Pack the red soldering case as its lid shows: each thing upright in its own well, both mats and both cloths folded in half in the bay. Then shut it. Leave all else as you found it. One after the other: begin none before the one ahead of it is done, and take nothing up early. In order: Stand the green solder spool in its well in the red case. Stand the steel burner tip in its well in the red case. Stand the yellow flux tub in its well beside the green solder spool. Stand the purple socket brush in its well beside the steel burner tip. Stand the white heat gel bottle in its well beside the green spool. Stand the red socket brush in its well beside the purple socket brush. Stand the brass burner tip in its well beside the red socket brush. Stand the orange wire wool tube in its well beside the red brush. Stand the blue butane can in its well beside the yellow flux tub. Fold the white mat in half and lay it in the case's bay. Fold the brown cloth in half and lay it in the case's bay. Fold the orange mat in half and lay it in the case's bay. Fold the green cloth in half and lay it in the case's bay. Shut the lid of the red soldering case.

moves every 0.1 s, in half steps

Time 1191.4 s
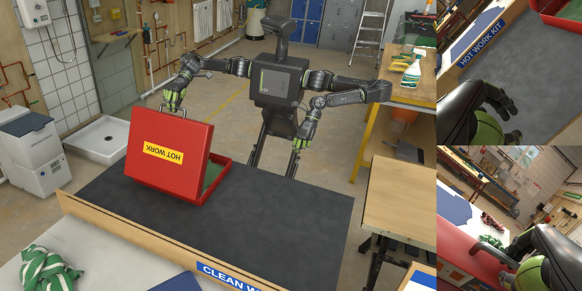C534 R454654541480589459460454421008t515536624i523559625m506559625r490540566l478539559e461642654 L592706546500600500560500580020t515471624i524435625m506436625r490460566l478461560e683647576

R497498497 B497501500
R498498499 B498501500
R499498498 B498500500
hold
hold
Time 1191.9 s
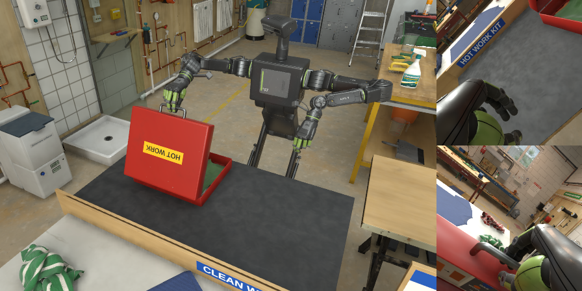C534 R454654541480589459460454421008t515536624i523559625m506559625r490540566l478539559e462642654 L593706547500600500560500580020t515471624i524435625m506436625r490460566l478461560e684647577

R498498501 B499500500
R497498497 B497500500
R496498495 B495500500
R496496493 B493500500
R492496488 B490500500
